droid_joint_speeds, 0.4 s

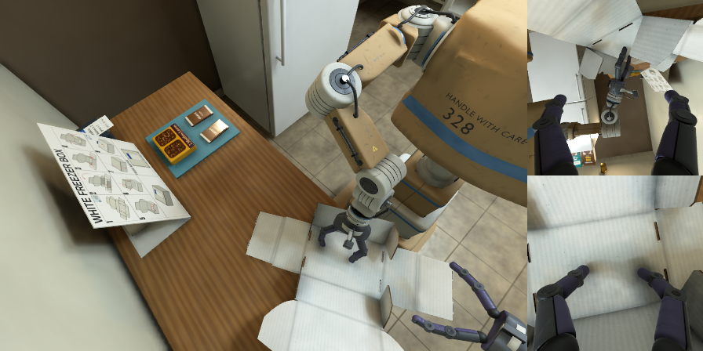R joints 96 6 -113 93 -58 -22 -112, 471 -59 839, 43 13 -89, 30 -95 0, 72, tips 0 -47 146, 0 42 146. L joints 72 56 -81 97 -34 37 -43, 414 144 960, 3 -92 -38, 99 -2 11, 126, tips 0 81 142, 0 -81 142. Torso joints 468. Base. Camera 667 -76 1574, -25 -38 -89, -73 67 -8

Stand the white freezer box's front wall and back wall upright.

[-0.02, -0.05, 0.05, 0.25, -0.34, -0.16, 0.71, 0.32, 0.000, -0.006, 0.000, 0.000, 0.012, 0.000, 0.00, 0.00, 0.00, 0.00, 0.00, 0.00, 0.00, 0.00, 0.000, 0.000, 0.000, 0.000, 0.000, 0.000, 0.000, 0.000, 0.000, 0.000]
